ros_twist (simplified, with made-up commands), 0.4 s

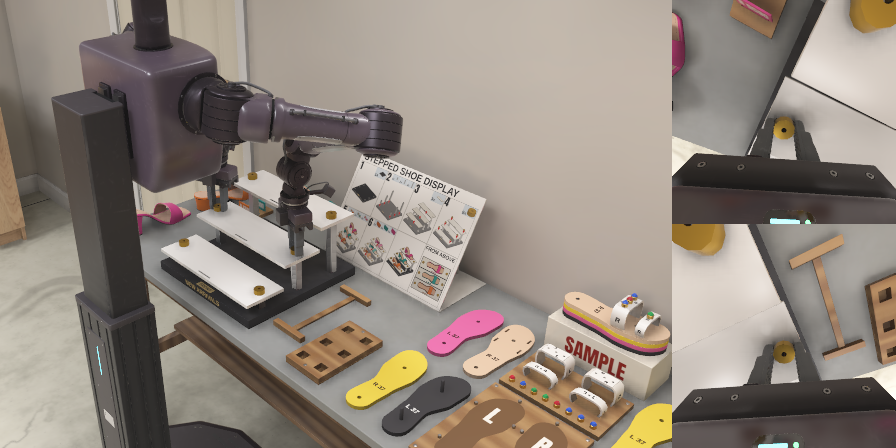R 320 -125 141, 0 -1 -100, -31 -95 1, 27. L 314 194 141, 0 0 -100, 36 -93 0, 25. Base. Camera -744 -1402 1106, 60 64 -48, 73 -68 1

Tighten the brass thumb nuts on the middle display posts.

right_twist: {linear: {x: 0.000, y: 0.001, z: 0.000}, angular: {x: 0.01, y: -0.01, z: -2.00}}
right_gripper: {position: 0.000}
left_twist: {linear: {x: -0.001, y: 0.001, z: 0.000}, angular: {x: 0.01, y: 0.00, z: -2.10}}
left_gripper: {position: 0.015}
cmd_vel: {linear: {x: 0.000, y: 0.000}, angular: {z: 0.000}}
